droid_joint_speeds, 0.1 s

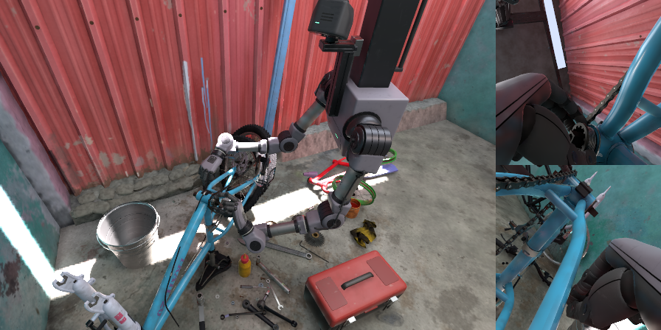R joints 27 -4 63 -126 62 101, 608 8 446, 27 34 -90, 38 82 42, 0, tips 14 39 125, 21 49 125, 5 49 125, -11 41 63, -27 37 58. L joints 5 2 69 -23 68 1, 548 206 542, 95 -22 20, 27 35 -90, 29, tips 15 -24 124, 22 -67 125, 5 -70 125, -12 -43 56, -28 -40 51. Torso joints 102. Base. Camera 444 940 1335, -2 -77 -64, -100 1 1

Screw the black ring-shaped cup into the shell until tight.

[0.00, 0.00, -0.01, 0.00, 0.00, 0.00, 0.99, 0.000, 0.000, 0.000, 0.000, 0.000, 0.000, 0.000, 0.000, 0.000, 0.000, 0.000, 0.000, 0.000, 0.000, 0.000, 0.17, 0.18, -0.28, -0.32, 0.39, -0.31, 0.85, 0.010, -0.010, -0.010, 0.000, 0.000, 0.000, 0.010, 0.010, 0.000, 0.000, 0.000, 0.000, 0.000, 0.000, 0.000, 0.000, 0.000, 0.000, 0.00]
